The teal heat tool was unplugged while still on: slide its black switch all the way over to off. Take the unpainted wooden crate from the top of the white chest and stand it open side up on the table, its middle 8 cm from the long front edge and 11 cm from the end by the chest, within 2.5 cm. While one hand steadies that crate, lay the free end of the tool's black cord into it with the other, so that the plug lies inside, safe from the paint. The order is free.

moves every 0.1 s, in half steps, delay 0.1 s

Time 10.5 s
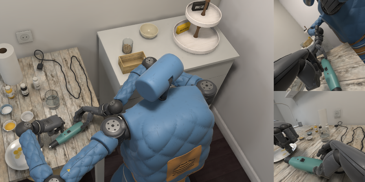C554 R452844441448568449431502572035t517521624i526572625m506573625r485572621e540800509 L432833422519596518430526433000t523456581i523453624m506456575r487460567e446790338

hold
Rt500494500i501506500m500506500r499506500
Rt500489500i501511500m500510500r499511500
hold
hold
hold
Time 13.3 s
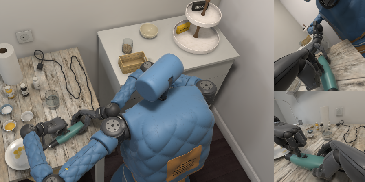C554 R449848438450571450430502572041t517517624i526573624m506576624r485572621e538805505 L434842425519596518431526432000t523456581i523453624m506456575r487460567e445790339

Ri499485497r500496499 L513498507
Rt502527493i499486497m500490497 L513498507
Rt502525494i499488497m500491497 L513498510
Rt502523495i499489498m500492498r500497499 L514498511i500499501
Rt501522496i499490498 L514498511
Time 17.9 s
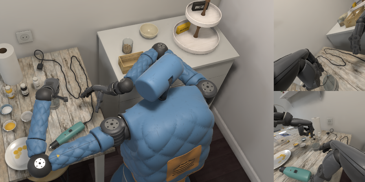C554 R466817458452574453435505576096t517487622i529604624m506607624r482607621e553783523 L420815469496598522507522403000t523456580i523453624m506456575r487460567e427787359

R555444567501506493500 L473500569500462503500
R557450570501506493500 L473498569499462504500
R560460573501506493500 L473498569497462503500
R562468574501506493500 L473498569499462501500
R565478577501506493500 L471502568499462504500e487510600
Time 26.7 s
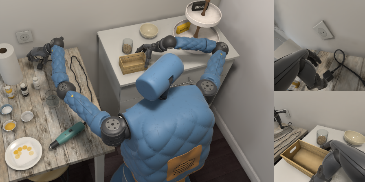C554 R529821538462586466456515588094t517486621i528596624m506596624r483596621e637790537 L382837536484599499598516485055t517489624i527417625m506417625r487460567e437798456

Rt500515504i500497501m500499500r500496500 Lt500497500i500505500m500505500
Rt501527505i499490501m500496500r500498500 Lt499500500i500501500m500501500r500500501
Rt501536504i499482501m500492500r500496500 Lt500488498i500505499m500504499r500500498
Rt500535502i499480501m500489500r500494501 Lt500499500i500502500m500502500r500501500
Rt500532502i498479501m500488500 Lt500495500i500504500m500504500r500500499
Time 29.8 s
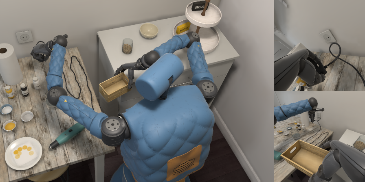C554 R503813487474586456432516571085t516496623i528597625m506597625r483596621e594780542 L390822528484599502596516477024t516473623i525432624m506433624r487459559e429795446

R460514419499486501500 L539456445503534497500
R461518421499486501500e424502474 L539466445503536497500
R462522422499486501500 L537470447503538497500t504473491r500499499
R462524425499488501500 L536470448503538497500e478492426
R464526423500488500500 L537472449503536497500
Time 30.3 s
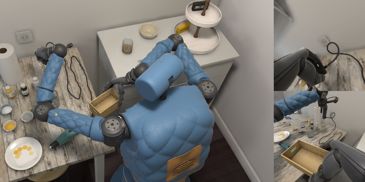C554 R492819465480585451422517561085t517496623i528597625m506597625r483596621e571780535 L400811514487599510583516447024t516473623i525432624m506433624r487458557e419795424

R464526423500486500500 L537472449504536496500
R465528425499486501500e442494459 L536470451504536496500
R464530426499486501500e447490457 L536470451503536497500
R465530430499488501500e447508454 L537470449503536497500
R472536440499490501500e456536464 L534470449503536497500
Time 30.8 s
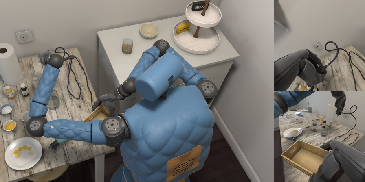C554 R481828443487585449415517550085t517496623i528597625m506597625r483596621e553781523 L410804500494598517560517422024t517473623i525432624m506433624r486457556e415793404

R479544456500492503500e466548469 L534470449503538497500
R487546473t500526502i498478501e479544479 L536470451503538497500
R494546486e490550490 L536470451503536497500
R499542496e499562496 L536472451503534497500
R500532497500500500500e503562497 L533472454503534497500
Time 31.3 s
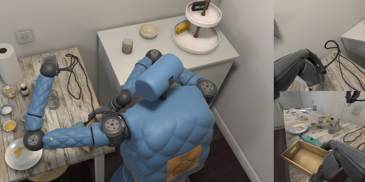C554 R476841434489585448413516546085t516495623i528596625m506597625r483596621e544792515 L420797486503598521530519406024t517473623i525432624m506433624r486457556e417791387

R501522499e504546499 L526478463503528497500
R504514499e504532499 L517484475501518499500m500512496
Re503518500 L510490487501508499500
hold
hold
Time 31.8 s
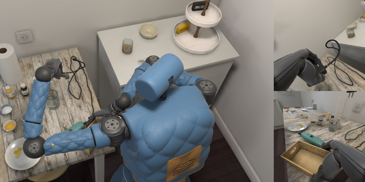C554 R476846434489585449413516546085t516495623i528596625m506597625r483596621e545803515 L425793479508597522512521403024t517473623i525432624m506433624r486457556e419789378

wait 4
Rt502526502r500493501 L504496501
hold
hold
hold
L503500489500508500500
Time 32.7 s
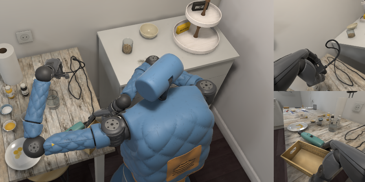C554 R476846434488585449413516546085t517495623i528596625m506596625r483596621e545803515 L425793480508597522513521403024t517473623i525432624m506433624r486457556e419789378

L504504479499518499500
L504506468500526497500
L506510460500532494500
L506510458500534494500
L506512458500536494500
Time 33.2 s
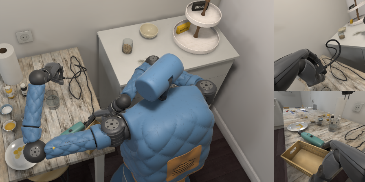C554 R476846434488585449413516546085t517495623i528596625m506596625r483595621e545803515 L426795473514597520495521402024t517473623i525432624m506433624r486457556e421789372

L506512458500536494500
L506510458500534494500
L506510458500534497500
L506510458500536497500
L506510458500536494500
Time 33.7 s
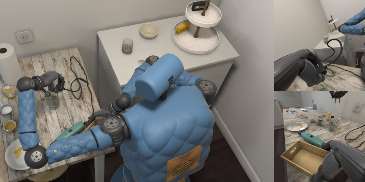C554 R476846434488585449413516546085t517495623i528596625m506596625r483595621e545803515 L427799461525596514464523410024t517473623i525432624m506433624r486457556e423788366

L506512458500536494500
L509512458500536494500
L510512456499534496500
L514516455499534496500
L519518451500534494500
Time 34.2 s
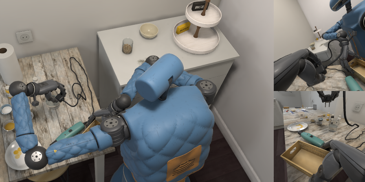C554 R476846434488585449413516546085t517495623i528596625m506596625r483595621e545803515 L429803449533594504436526427024t517473623i525432624m506433624r486457556e424788366

L529524444499536496500
L539528439500534497500
L551536438500528497500
L561540434500524497500
L571542435499516499500e537480449
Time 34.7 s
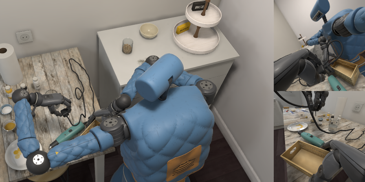C554 R476846434488585449413516546085t517495623i528596625m506596625r483595621e545803515 L436810435536593495419529449024t517473623i525432624m506433624r486457556e428785358

L574544441499510499500
L570540448499506499500
Rt501533501i499481501m500490500r500497500 L561534457499504499500
L545524466
L530514479500502500500
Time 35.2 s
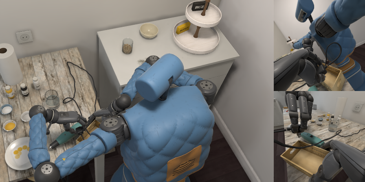C554 R476846434489585449413516546084t517495623i528596625m506596625r483596621e545803515 L457823418537592489414530459024t517473623i525432624m506433624r486457556e439778345

L516506490
hold
hold
Lm500511496
L503498500
L508504503499498501500
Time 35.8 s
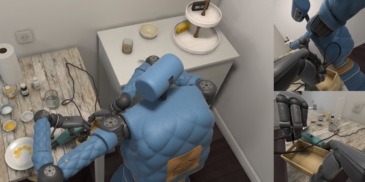C554 R476846434488585449413516546083t516497623i528597625m506597625r483597621e545803515 L460826415537592489413530460024t517473623i525432624m506433624r486457556e442777343

L516514507499496501500
L523524511499494501500
L525530514500494503500
L521532513500494503500
L516532507
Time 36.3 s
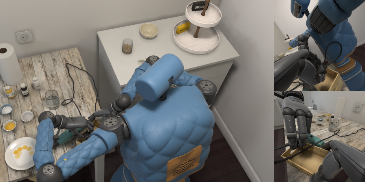C554 R476846434488585449413516546083t516497623i528597625m506597625r483597621e545803515 L464831417536593490415529456024t517473623i525432624m506432624r486457556e441777344

L508528503500498500500
L504524499
L503520500
L503518500
L501512499
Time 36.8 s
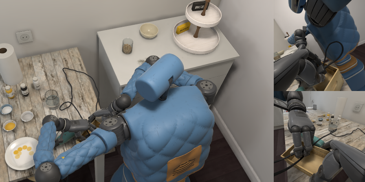C554 R476846434488585449413516546083t516497623i528597625m506597625r483597621e545803515 L466840418536593490416528454024t517473623i525432624m506433624r486457556e439778345

hold
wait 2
Lt502486496i499507498m500506498
L501500499t500499500i500501500m500501500
Rt503530501 L501502499t500501500i500499500m500499500
Lt500501500i500499500m500498500
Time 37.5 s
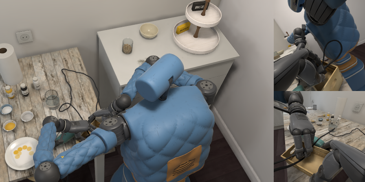C554 R476846434488585449413516546083t516497623i528597625m506598625r483597621e545803515 L466841418536593490416528454026t517474623i526431624m506432624r486457556e439778346

L503498500t500501500i500498500m500498500
L503492500t500502500i500497500m500497500
L504476499t500509500i501492500m500491500r500501504
L503462497t500510500m500492500r500501505
L499456499t500506500i500496500m500496500r500500506
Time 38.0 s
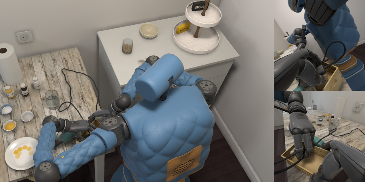C554 R476846434488585449413516546083t517497623i528597625m506597625r483597621e545803515 L466840418536593490416528454034t517478624i526427624m506427624r487458557e439778345

L494452500r500501506
L484444501r500501505
L477440500r500501504
L477452497
L484466498
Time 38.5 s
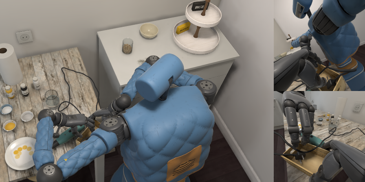C554 R476846434488585449413516546083t517497623i528597625m506597625r483597621e545803515 L462826419536593490415528454044t517484624i526423624m506423624r487459566e442777343

Rt501531501 L492480500
hold
hold
hold
hold
R501502499t502530501i499481501 L494492503500494500500t500503500i500497500m500497500
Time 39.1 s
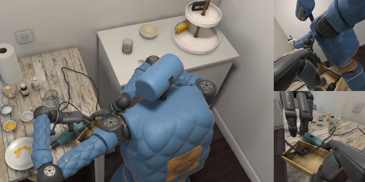C554 R476846434488585449413516546083t516497623i528597625m506598625r483597621e545803515 L460821418536593490416528454044t517484624i526423624m506423624r487459566e441777343

Rt501521502i499487502m500493500r500499501 L483486506500490500500t500508500i501492500m500491500
Rt501503502i500499502m500503501r500502500 L470480510501484501500t500514500i501486500m500486500
Rt501492499i501508499m500508500r499506500 L460474514501478501500t500517500i502483500m500483500
Rt501491498m500509499r499506500 L452468517500474500500t501515500i502483500m500482500
Rt500492498i501505498m500507499r499507500 L445464518500472500500t501516498i501485499m500483500
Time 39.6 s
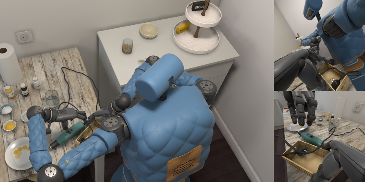C554 R476845434488585449413516546093t517493623i529603625m506601625r483600621e545803515 L453818421537593495422528445070t516496624i528409625m506410624r487459566e442776343

R504500499t500494498 L448466518500472500500t500511498
R506498500i500504498m500501500 L456470515500476500500i500496499
R511492509t500499499m500499500e510512507 L469478511500482500500
R515486518t500502501i500503499e517512517 L482484507500488500500t500501500e494508503
R521482527i500502499 L494490503
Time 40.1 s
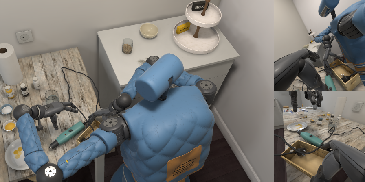C554 R477845436489585448413517546096t517485621i529604624m506607624r482607621e546804515 L439809426538593504438529427096t517513622i529394624m506393625r487459566e442776343

R525478534 L500496500
R529468541500502500500
R531458548500506500500
R529448558500510500500e542458540
R526440561500512500500e544450538
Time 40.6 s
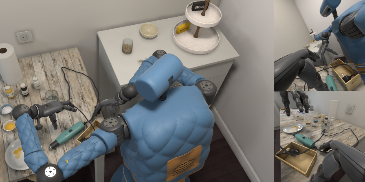C554 R484837447487585449414516549096t517487622i529606623m506607624r482607621e554801524 L438809426538593505439529426096t517513622i529394624m506393625r487459566e441777344

R524440555500512500500
R519450548500510500500
R514464534500508500500
R510476521
R506488509500502500500
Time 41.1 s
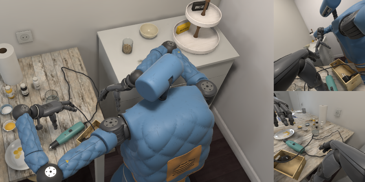C554 R489824461482585450419516557096t517487622i529606623m506607624r482607621e564791532 L438809426538593505439529426096t517513622i529394624m506393625r487459566e441777344

R503496503
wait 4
R504498499
R506498500
hold
hold
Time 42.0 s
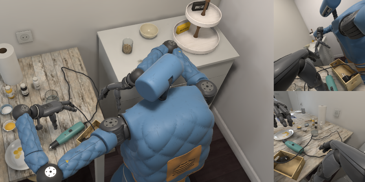C554 R489824462482585450420517557096t517487622i529606623m506607624r482607621e566790533 L438809426538593505439529426096t517513622i529394624m506393625r487459566e441777344

hold
hold
hold
hold
hold
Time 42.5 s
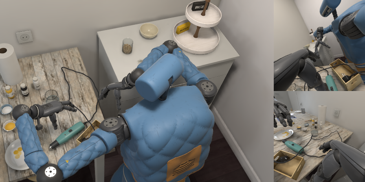C554 R489824462482585450420517557096t517487622i529606623m506607624r482607621e566790533 L438809426538593505439528426096t517513622i529394624m506393625r487459566e441777344

hold
hold
hold
hold
hold
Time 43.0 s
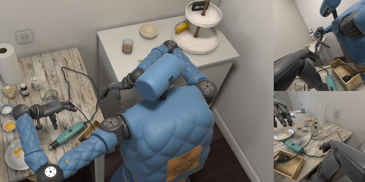C554 R489824462482585450420517557096t517487622i529606623m506607624r482607621e566790533 L438809426538593505439528426096t517513622i529394624m506393625r487459566e441777344

done
